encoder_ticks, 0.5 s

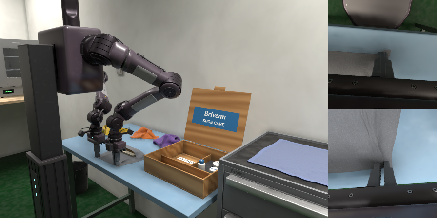R joints 59 32 -126 118 -51 -47 -12, 170 -116 15, 0 0 -100, 0 -100 0, 6. L joints 62 11 -129 112 -56 -41 7, 162 51 13, 0 0 -100, 0 100 0, 0. Torso joints 859. Base. Camera -444 -1035 523, 71 68 -21, 69 -72 0
2718,2407,616,3390,1467,1518,1915,6,2757,2177,579,3320,1406,1580,2133,0,859,0,0,2048

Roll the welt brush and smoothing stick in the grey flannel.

2704,2375,635,3371,1438,1519,1945,5,2745,2152,593,3297,1389,1587,2145,1,859,0,0,2048
